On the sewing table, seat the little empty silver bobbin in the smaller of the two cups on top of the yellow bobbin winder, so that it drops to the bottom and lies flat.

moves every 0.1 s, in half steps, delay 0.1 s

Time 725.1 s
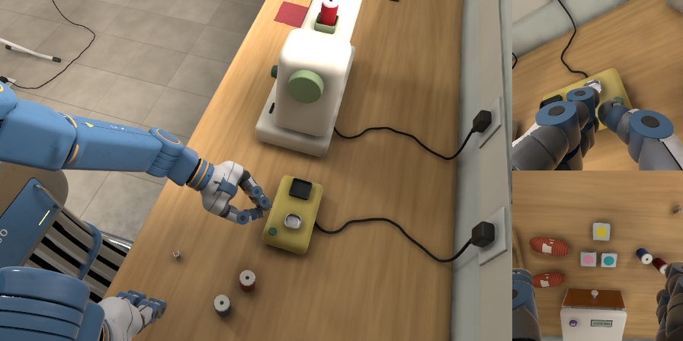C557 R460623261500600500531500595114t500428616i515570617m485570617e391534268 L501662334583550476456533416000t500511616i515492620m485491620e418575316

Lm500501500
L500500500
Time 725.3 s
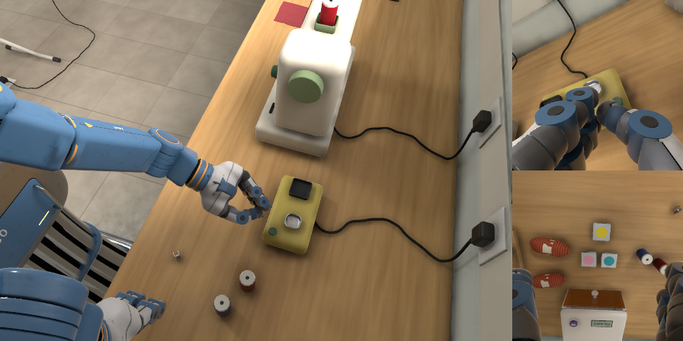C557 R459624261500600500531500595114t500428616i515570617m485570617e391534268 L501662334583550476456533416000t500511615i515492619m485493619e418575316

L486500497500502500500t500503501i500497502m500495502
L468498489500504500500t500513502i500487503m500486503
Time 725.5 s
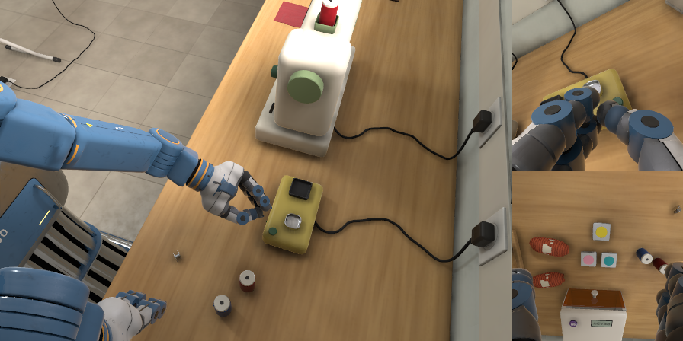C557 R460624261500600500531500595114t500428616i515570617m485570617e391534268 L501662334583550476456533416000t500511615i515492619m485493619e418575316

R498500500 L443496481500506500500t500518500i500478499m500477499
L424498475500510500500t500519500i500479499e460492469
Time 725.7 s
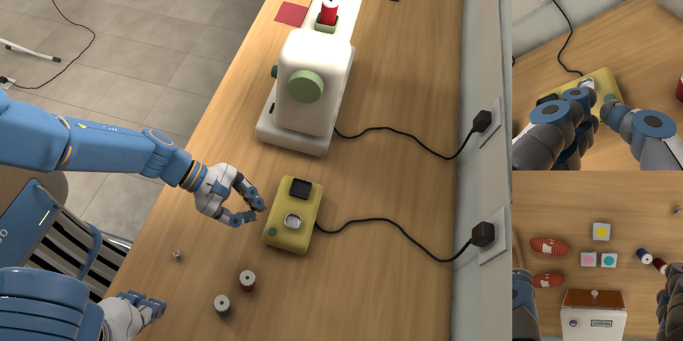C557 R460624261500600500531500595114t500428616i515570617m485570617e391534268 L497662332583550475455533417006t500516616i515488621m485488621e416574315

L414500471500512500500t500515499i500482498m500482498e451496462
L413504468500510500500i500488498m500488498e452498467
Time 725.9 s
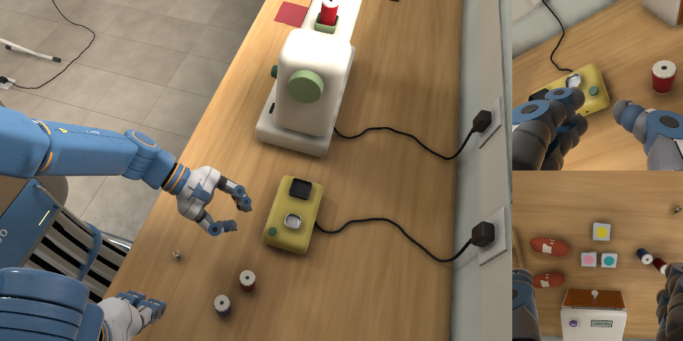C557 R459624261500600500531500595114t500428616i515570617m485570617e391534268 L488662329581550471451533419028t500527616i515477619m485477619e412573312

L415506469500510500500t500505500e452500469
L414508471500512500500e453504471
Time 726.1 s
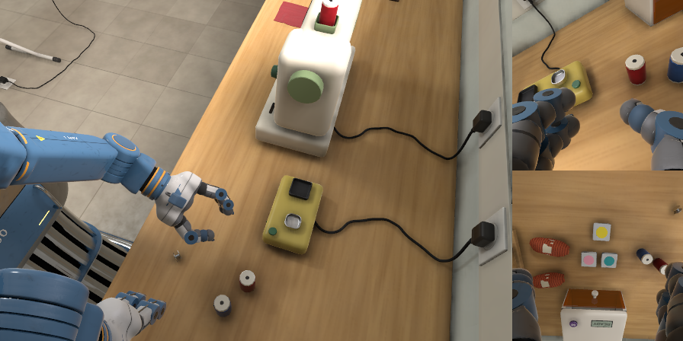C557 R459624261500600500531500595114t500428616i515570617m485570617e391534268 L478662325580550468448533421040t500533616i515470618m485470618e407573308

L414510471500512500500e455506474
L414512471498510500500e451510473
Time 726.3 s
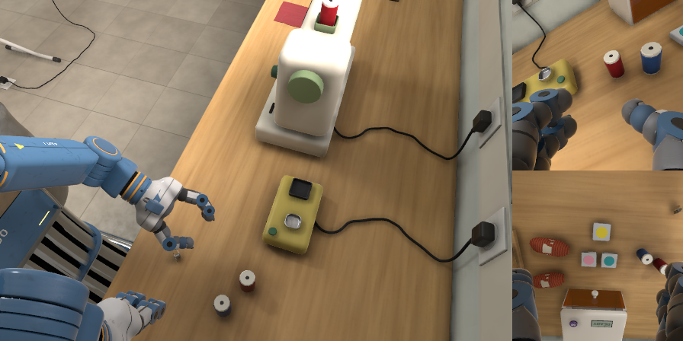C557 R459624261500600500531500595114t500428616i515570617m485570617e391534268 L469663322579550465445533423043t500534616i515468618m485468618e401573305

L424512473498510500500e454514476
L439512480500508500500
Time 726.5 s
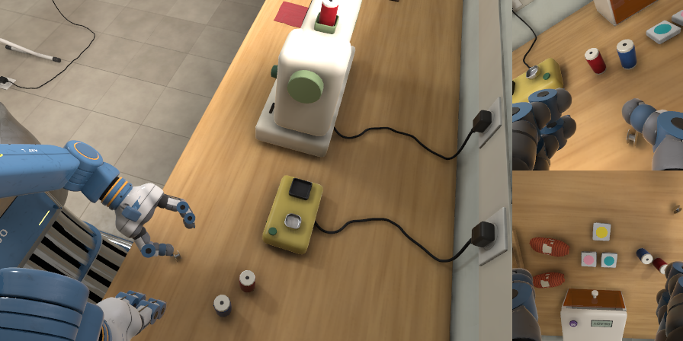C557 R459624261500600500531500595114t500428616i515570617m485570617e391534268 L460665319578550462442532425044t500534616i515468618m485468618e396574302

L454510484500506500500
L464510488500504500500
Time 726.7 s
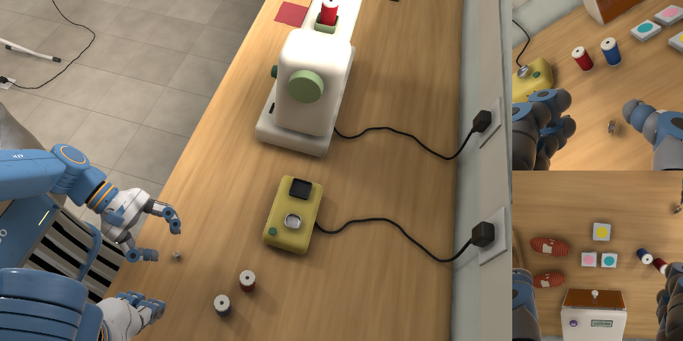C557 R459624261500600500531500595114t500428616i515570617m485570617e391534268 L454666317577550460440532427044t500534616i515467618m485468618e392575300

L477506493500504500500
hold
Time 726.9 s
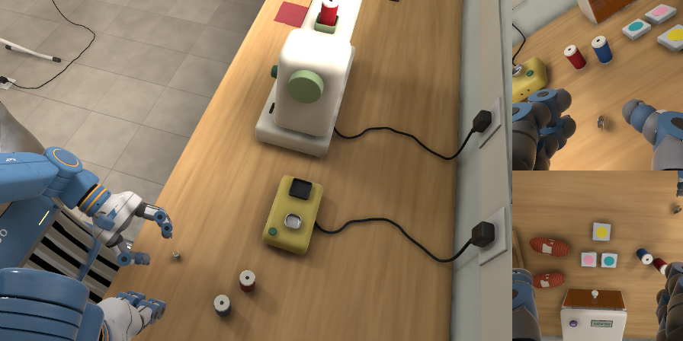C557 R459624261500600500531500595114t500428616i515570617m485570617e391534268 L450667316576550458439532428044t500534616i515467618m485468618e390576299

hold
L514500509t500501500i500499500m500499500
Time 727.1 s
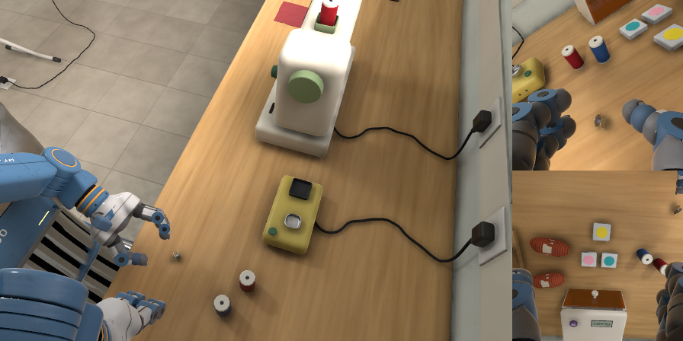C557 R459624261500600500531500595114t500428616i515570617m485570617e391534268 L450667315576550458439532428044t500534616i515467618m485468618e389576299

L527504516t500503500i500497500m500497500e523514507
L532518521e527528506
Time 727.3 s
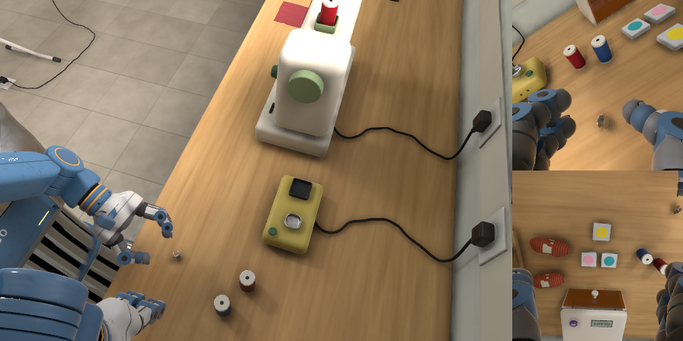C557 R459624261500600500531500595114t500428616i515570617m485570617e391534268 L452667317576550458439532428045t500534616i515467618m485467618e390577299

L530530521
L521542515
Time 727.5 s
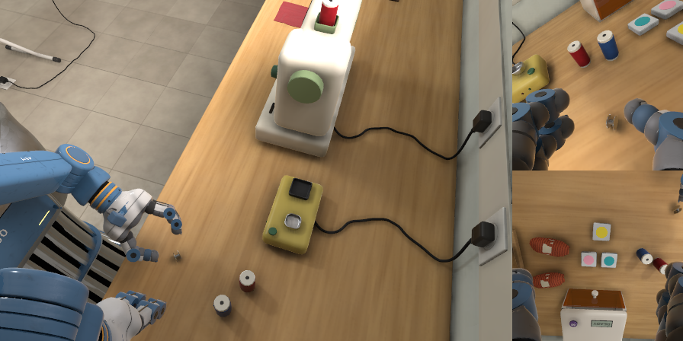C557 R459624261500600500531500595114t500428616i515570617m485570617e391534268 L455670319576550458438532428048t500536616i515465618m485466618e393579300

L512548509
L505544505e510544502
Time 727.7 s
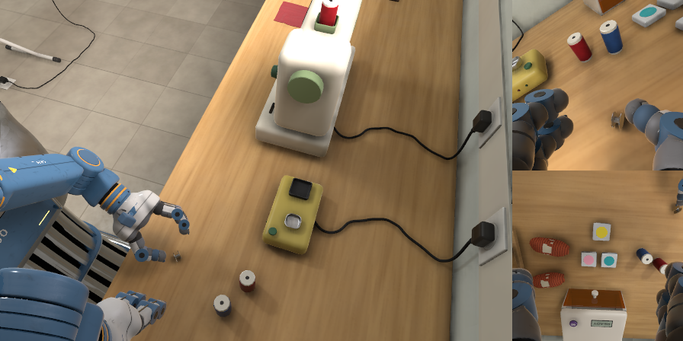C557 R459624261500600500531500595114t500428616i515570617m485570617e391534268 L458675320576550458438532428049t500537616i515465618m485465618e397584301

L502534502
L498524500
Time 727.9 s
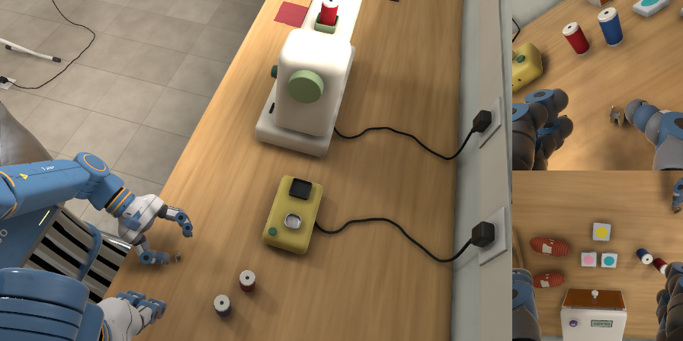C557 R459624261500600500531500595114t500428616i515570617m485570617e391534268 L458679321576550458438532428050t500537616i515465618m485465618e398589301

L500516500
L503510503
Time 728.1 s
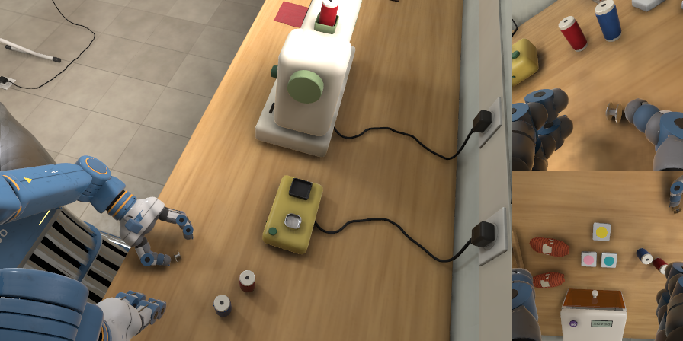C557 R459624261500600500531500595114t500428616i515570617m485570617e391534268 L458682321576550458439532428050t500537616i515465618m485465618e399592302

L509504506
L511500507
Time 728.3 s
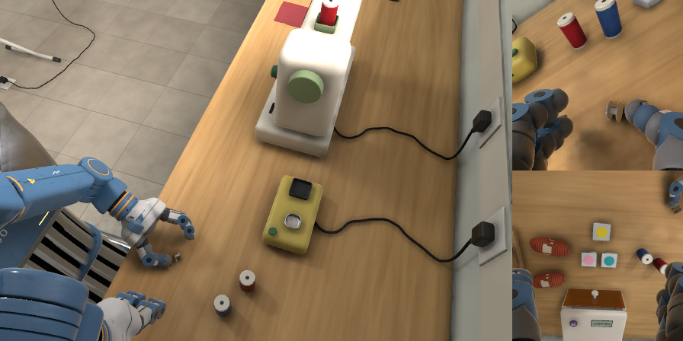C557 R459624261500600500531500595114t500428616i515570617m485570617e391534268 L459683321576550458439532428050t500537616i515465618m485465618e399593302

L511498507
L509498504
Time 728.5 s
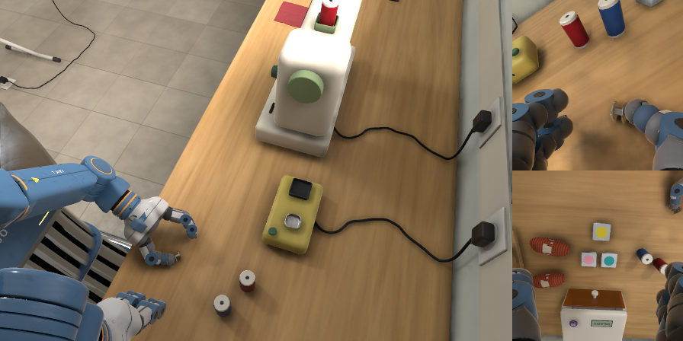C557 R459624261500600500531500595114t500428616i515570617m485570617e391534268 L460683322576550458439532428050t500537616i515465618m485465618e400593302

L509498504
L509498506
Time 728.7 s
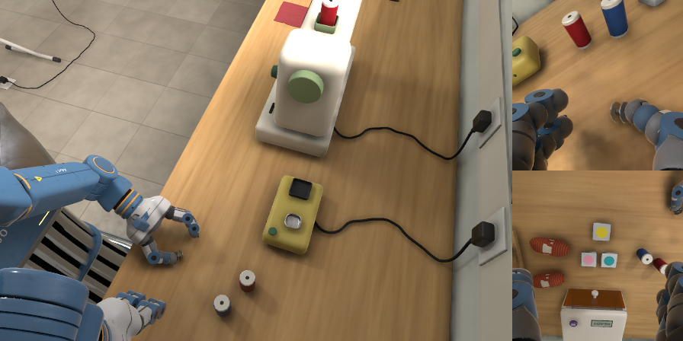C557 R459624261500600500531500595114t500428616i515570617m485570617e391534268 L461683322576550458438532428050t500537616i515465618m485465618e401593303

L509500506
L511500505
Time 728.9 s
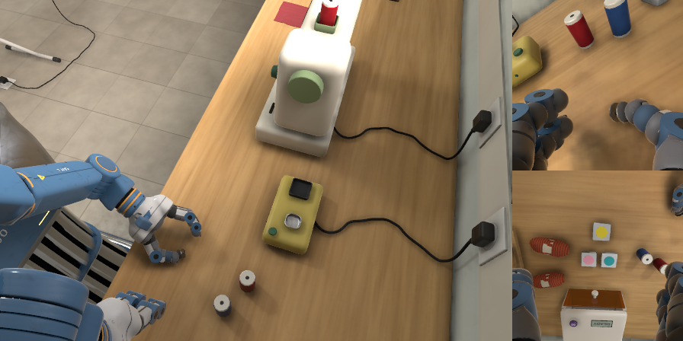C557 R459624261500600500531500595114t500428616i515570617m485570617e391534268 L462682323576550458439532428050t500537616i515465618m485465618e402593303

L509496504t500497500i500503500m500503500
L503486503t500497499i500503499m500503499e495494497
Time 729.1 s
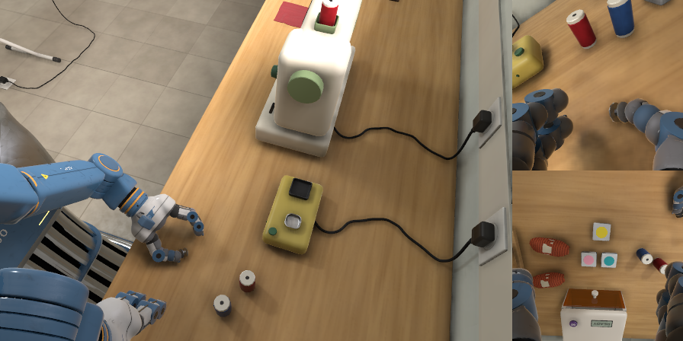C557 R459624261500600500531500595114t500428616i515570617m485570617e391534268 L463682323576550458439532428050t500537616i515465618m485465618e403593304

L498474502t500498500i500503500m500502500
L491456496t500496499i500503499m500503499
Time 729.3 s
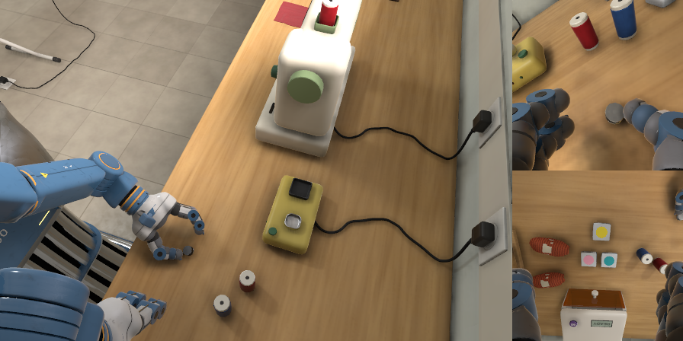C557 R460624261500600500531500595114t500428616i515570617m485570617e391534268 L464681324576550458438532428046t500535616i515466617m485467617e403593304

L484444490t500493499i500506499m500506499
L471444483t500500501i500501500m500501500e466444486
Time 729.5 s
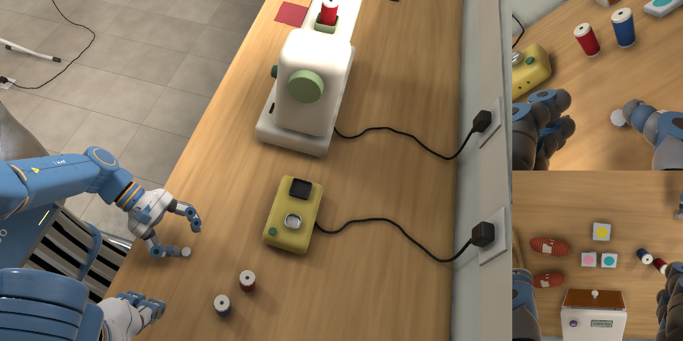C557 R459624261500600500531500595114t500428616i515570617m485570617e391534268 L462675323576550458439532428043t500533615i515468617m485468617e402589303

L460454477i500499500m500499500e454454484
L462472477t500503501e462468487
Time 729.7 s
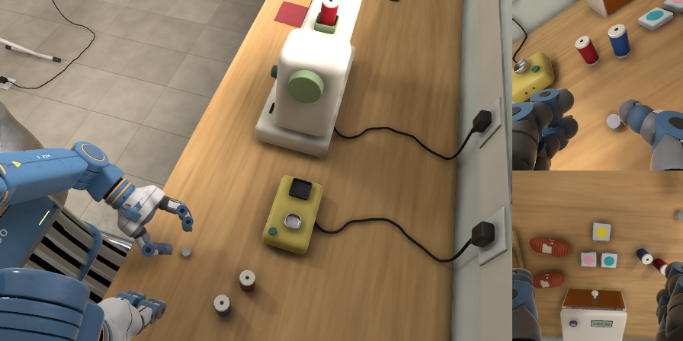C557 R459624261500600500531500595114t500428616i515570617m485570617e391534268 L459670321576550458439532428039t500531616i515470617m485470617e398582302

L469486483t500502500e473482492
L484496490e483494494
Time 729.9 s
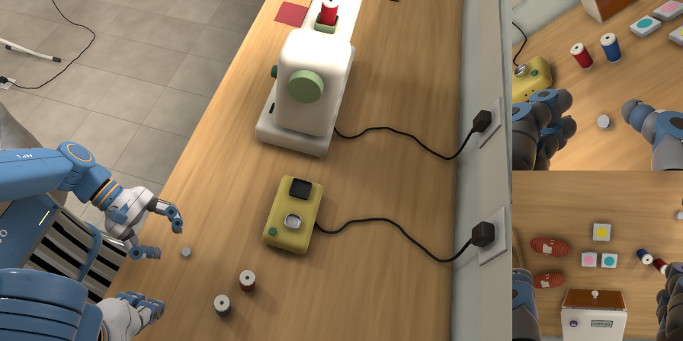C557 R459624261500600500531500595114t500428616i515570617m485570617e391534268 L455667319576550458439532428043t500533616i515468617m485468617e394578300

L495500497
hold
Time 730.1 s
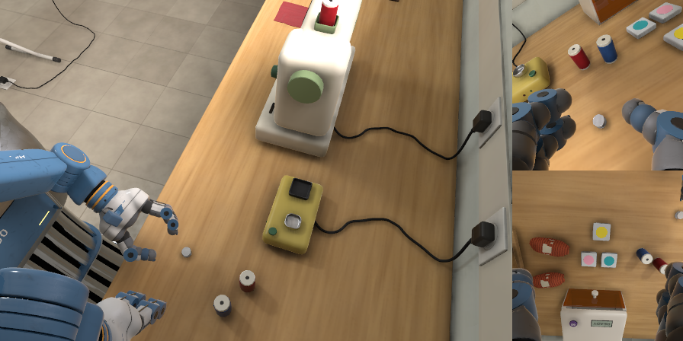C557 R459624261500600500531500595114t500428616i515570617m485570617e391534268 L454667318576550458439532428044t500534616i515468617m485468617e392578299

hold
L516504503t500495500i500504500m500504500
L532510505
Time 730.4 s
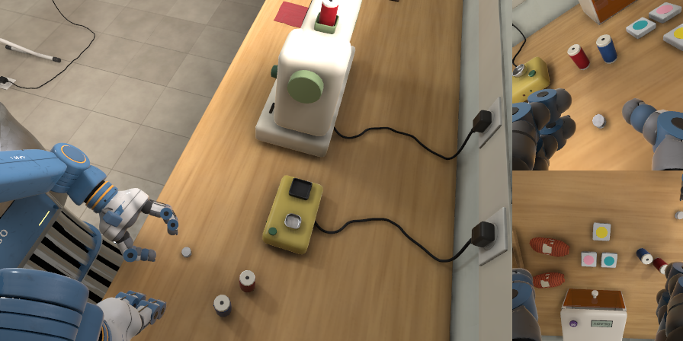C557 R459624261500600500531500595114t500428616i515570617m485570617e391534268 L454667318576550458439532428044t500534616i515468617m485468617e392578299

L538520506t500495500i500504500
L536532506t500495500i500504500m500504500e529530508
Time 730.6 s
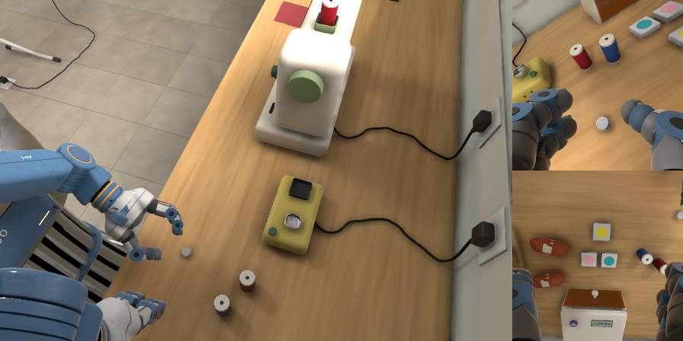C557 R459624261500600500531500595114t500428616i515570617m485570617e391534268 L457668318576550458439532428039t500531616i515469617m485469617e394579300

L526542504t500496500i500504500m500504500e523544507
L514548501i500504500m500504500e517548506
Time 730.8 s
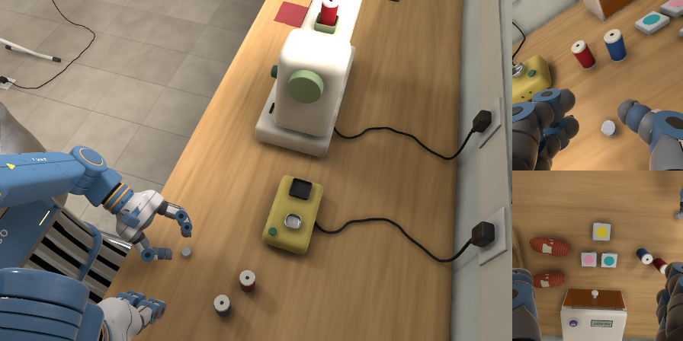C557 R460624261500600500531500595114t500428616i515570617m485570617e391534268 L461671319576550458438532428035t500529616i515471617m485471617e398582301

L506546501t500498499i500501500m500501500e512544503
L502540500t500494498i500504499m500504499e507536504
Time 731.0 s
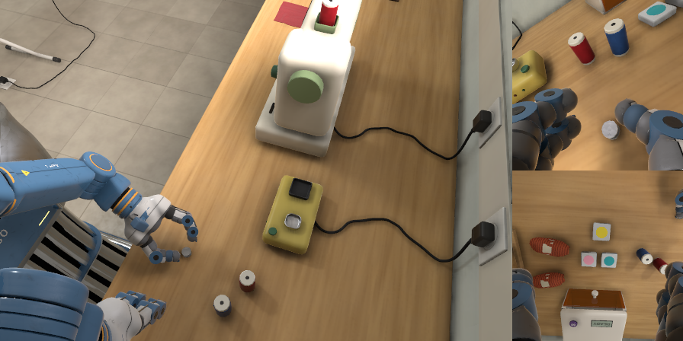C557 R459624261500600500531500595114t500428616i515570617m485570617e391534268 L463677319576550458438532428031t500527616i515473617m485473617e400587302

L500530500t500499500i500501500m500500501e503530503
L498524502t500496499i500503499m500503499
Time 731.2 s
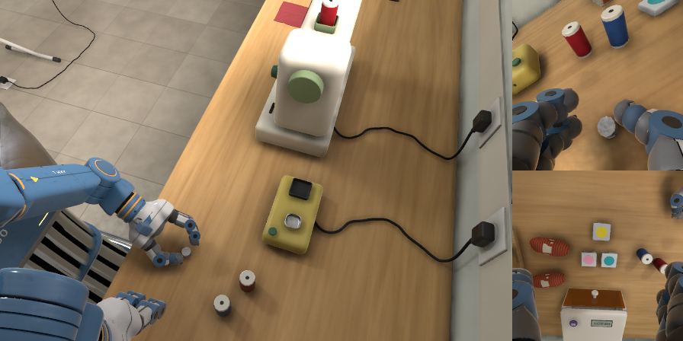C557 R459624261500600500531500595114t500428616i515570617m485570617e391534268 L463681319576550458439532428029t500525615i515474617m485474617e400591302

L498516500t500502501i500500501m500500501
L500510500
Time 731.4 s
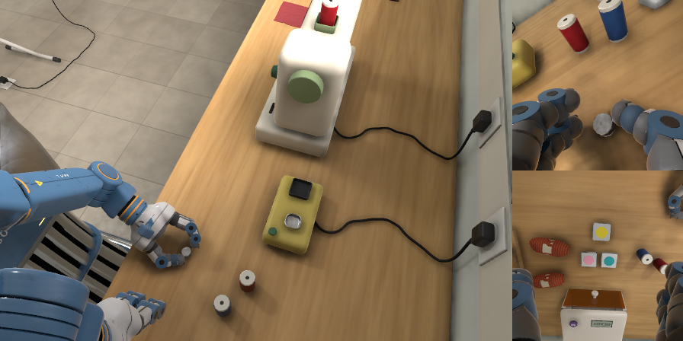C557 R459624261500600500531500595114t500428616i515570617m485570617e391534268 L463684319576550458439532428026t500524615i515475617m485475617e401594303

Lt500503501
Lt500504501
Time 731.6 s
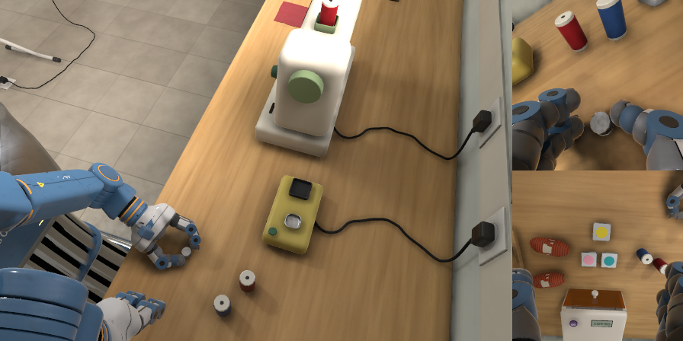C557 R459624261500600500531500595114t500428616i515570617m485570617e391534268 L463685319576550458439532428025t500523615i515476617m485475617e401595303

Lt500505502
hold
Lt500501502i500504500m500504500
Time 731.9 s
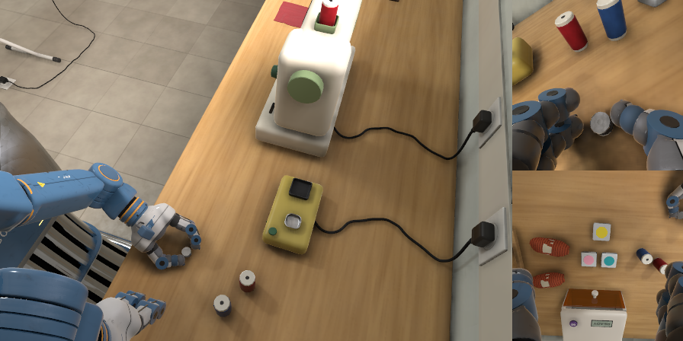C557 R459624261500600500531500595114t500428616i515570617m485570617e391534268 L463685319576549457439532428026t500523615i515475618m485475618e401595303

Lt500498502i500506500m500506500
Lt500497501
Lt500496501i500506500m500506500
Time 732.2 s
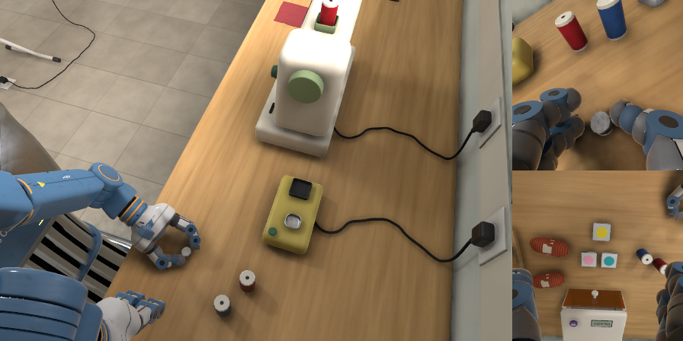C557 R459624261500600500531500595114t500428616i515570617m485570617e391534268 L463685319576549457439532428024t500523615i515476618m485476618e401595303

Lt500496500i500506499m500506499
Lt500496500i500506499m500506499
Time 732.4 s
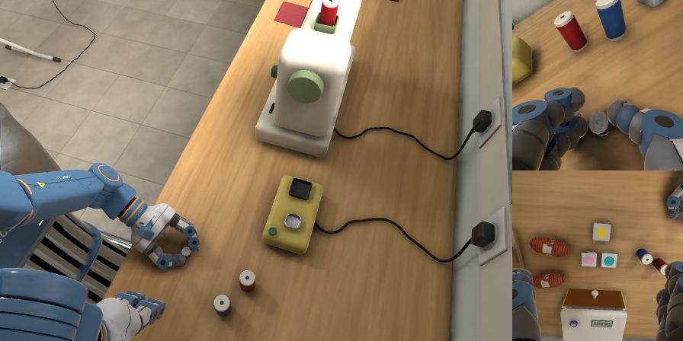C557 R459624261500600500531500595114t500428616i515570617m485570617e391534268 L463685319576550457438532428017t500520616i515480618m485480618e401595303

Lt500501500i500507501m499502499
Lt500501500i500507503
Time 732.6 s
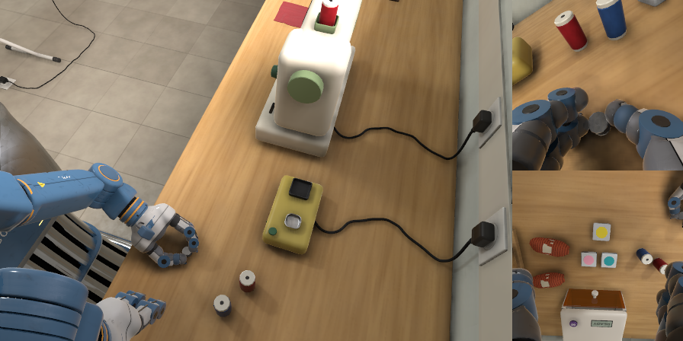C557 R459624261500600500531500595114t500428616i515570617m485570617e391534268 L463685319576550457439532428014t500519616i515483618m486481618e401595303

Li500507502
Li500508499
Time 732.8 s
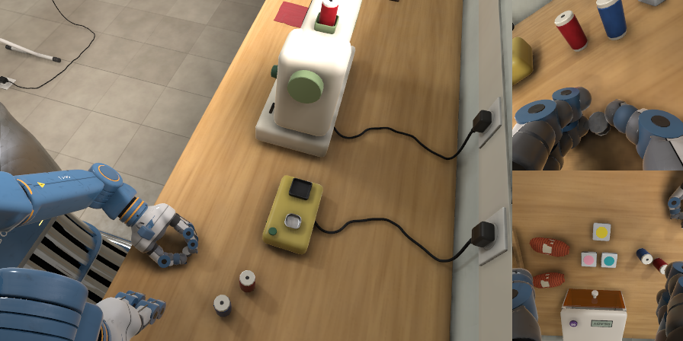C557 R459624261500600500531500595114t500428616i515570617m485570617e391534268 L463685319576550458439532428013t500518616i515485619m486481618e401595303

Lt500499500i500505498m499502499
Li500502498m499503499
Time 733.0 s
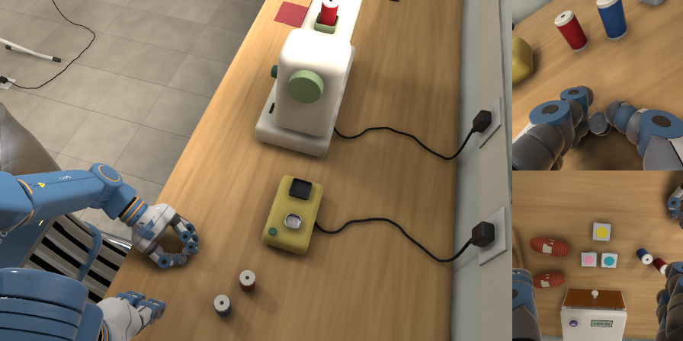C557 R459624261500600500531500595114t500428616i515570617m485570617e391534268 L463685319576550458439532428011t500518615i515489621m486481618e401595303

hold
hold
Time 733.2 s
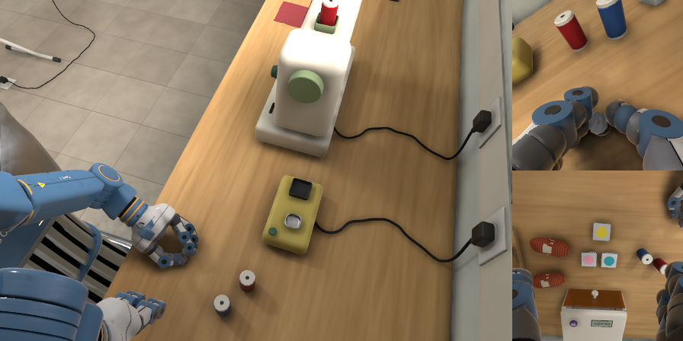C557 R459624261500600500531500595114t500428616i515570617m485570617e391534268 L463685319576550458439532428009t500518616i515492619m486481618e401595303

L500494502
L500482502
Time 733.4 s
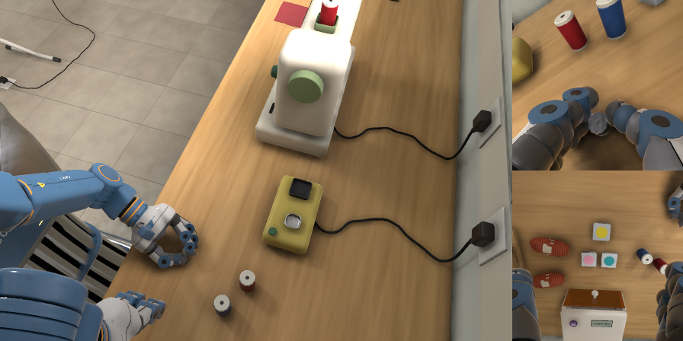C557 R459624261500600500531500595114t500428616i515570617m485570617e391534268 L463685319576550458439532428009t500518616i515492619m486481618e401595303

L500462500
L502448500m501502499e489454493
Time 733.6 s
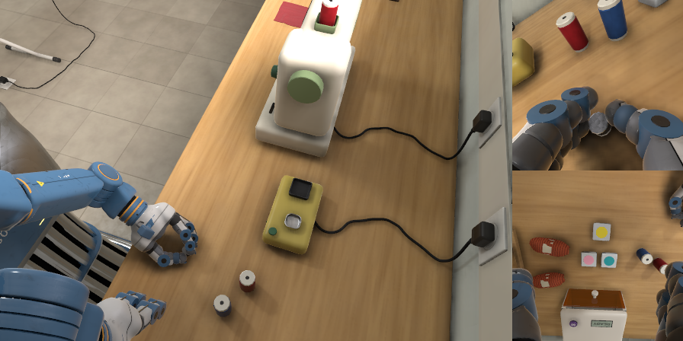C557 R460624261500600500531500595114t500428616i515570617m485570617e391534268 L463684319576550458439532428010t500518616i515491619m484481618e401593303

L509436504500496500500e489442495
L519428508500494500500e495434503
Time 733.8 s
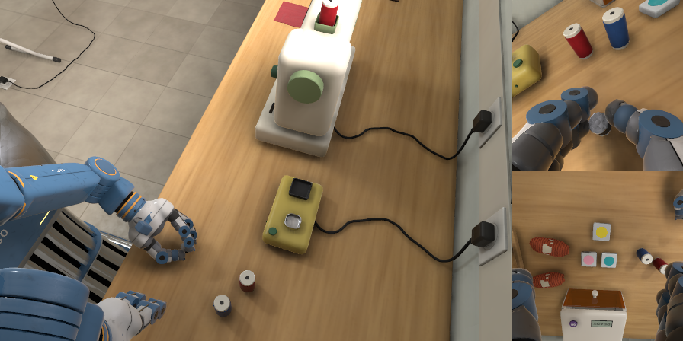C557 R459624261500600500531500595114t500428616i515570617m485570617e391534268 L463678319576550458439532428010t500518616i515491619m484481618e400588302

L537432516500492500500e510434512
L556442527500488500500e522448521
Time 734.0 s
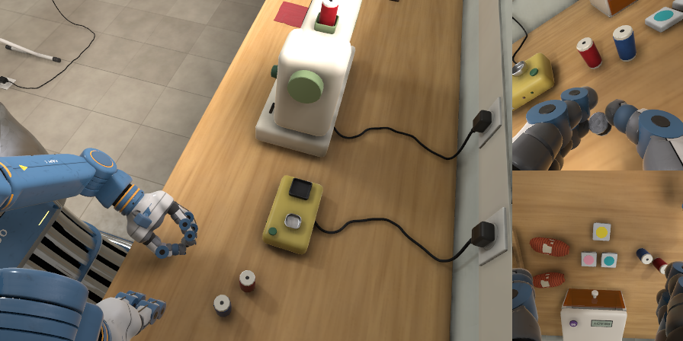C557 R459624261500600500531500595114t500428616i515570617m485570617e391534268 L465670320577550460440532427010t500518616i515491619m485481618e399581302

L568460534500486500500e530466523
L576476535500486500500e537482527
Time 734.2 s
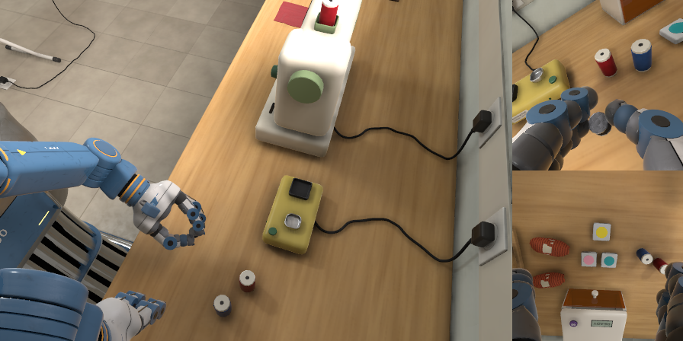C557 R459624261500600500531500595114t500428616i515570617m485570617e391534268 L471664323578550463443532424010t500518616i515491619m485481618e402575305

L580488536500486500500e544494530
L580496538500486500500e544504530
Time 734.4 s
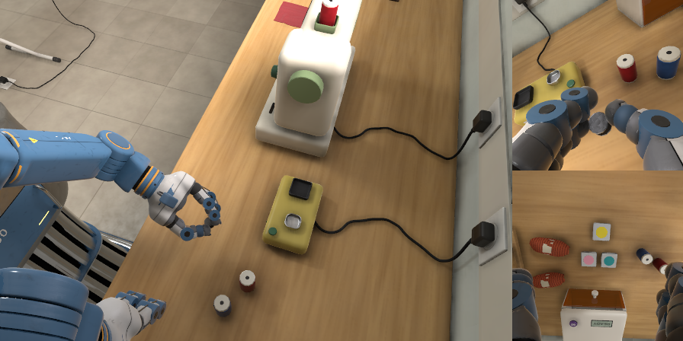C557 R459624261500600500531500595114t500428616i515570617m485570617e391534268 L479661326580550467447532421010t500518616i515491619m485481618e406573308

L580502538500486500500e544510530
L578506538500488500500e544516532
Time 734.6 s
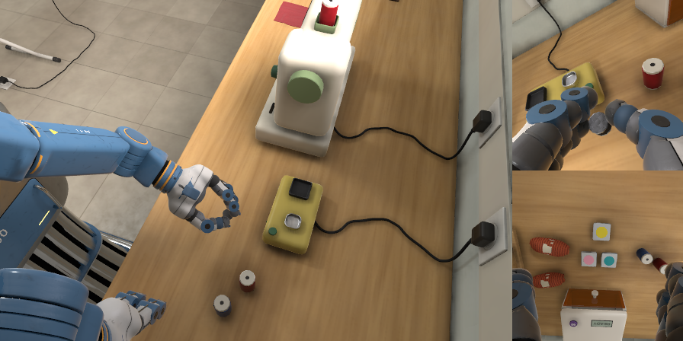C557 R459624261500600500531500595114t500428616i515570617m485570617e391534268 L488661331581550471451532419010t500518616i515491619m485481618e411573311

L569506532500488500500e540518531
L557508527500490498500e530518523
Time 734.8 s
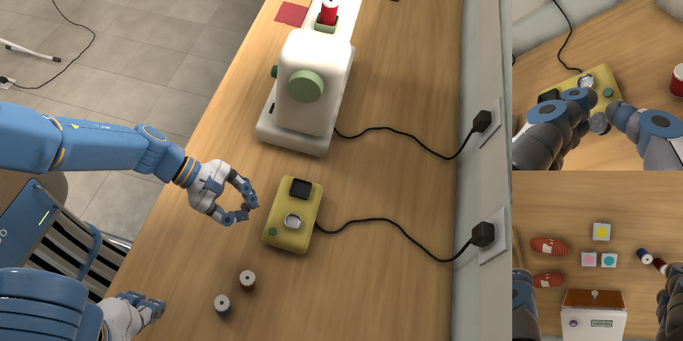C557 R459624261500600500531500595114t500428616i515570617m485570617e391534268 L497662335583550475455532416010t500518616i515491619m485481618e416575315

L543504520500492498500e521512517
L530506515500494500500e515508514
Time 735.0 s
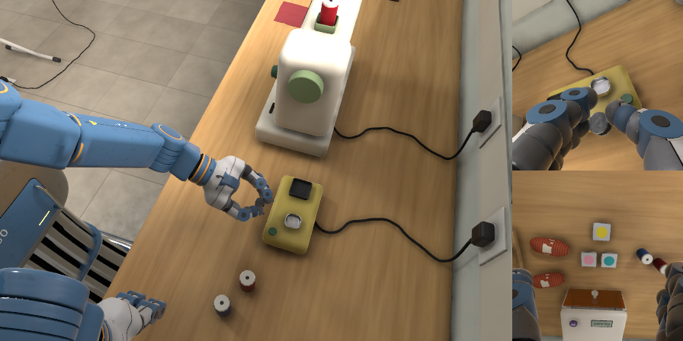C557 R460624261500600500531500595114t500428616i515570617m485570617e391534268 L504662338584550478459532415010t500518616i515491619m485481618e419577317

L515502507e508504508
L503500503e503504503
